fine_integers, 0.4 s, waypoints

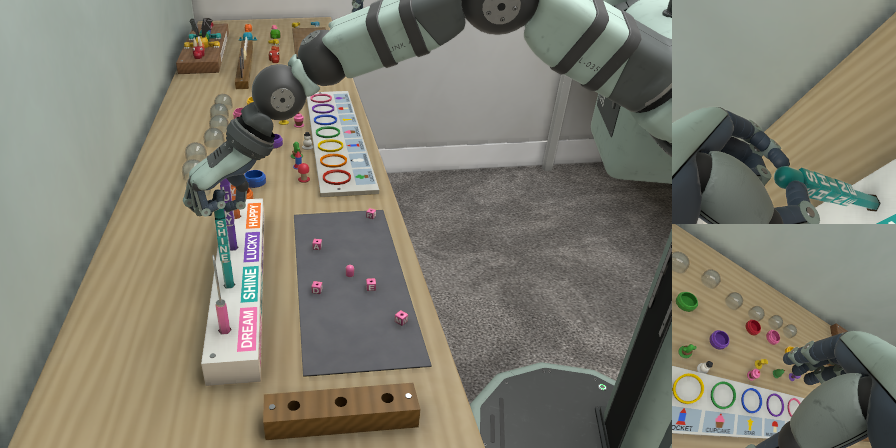R 546 -265 331, 0 0 -100, 97 -26 0, 81, tips 13 -10 103, 18 89 104, 3 90 105, -11 90 102. L 680 301 167, 0 0 -100, -87 -50 0, 8, tips 16 -25 90, 15 -53 91, 5 -38 60, -8 -35 53. Base. Camera 361 940 600, 19 -82 -54, -98 -22 -1
54574,-26548,33069,24912,19125,-14,8060,1252,-1034,10329,1775,8898,10428,330,8962,10528,-1055,8989,10218,68005,30111,16719,27172,-15736,38,776,1580,-2483,8973,1486,-5284,9126,548,-3754,5962,-815,-3456,5304,0,0,0

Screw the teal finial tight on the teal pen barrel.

54579,-26554,33063,24906,19119,-25,8060,1251,-1032,10330,1776,8896,10428,329,8961,10529,-1056,8988,10219,68014,30111,16713,27170,-15736,30,0,1393,-3147,8868,1586,-4384,8926,545,-3763,5895,-812,-3454,5258,9,-7,-4
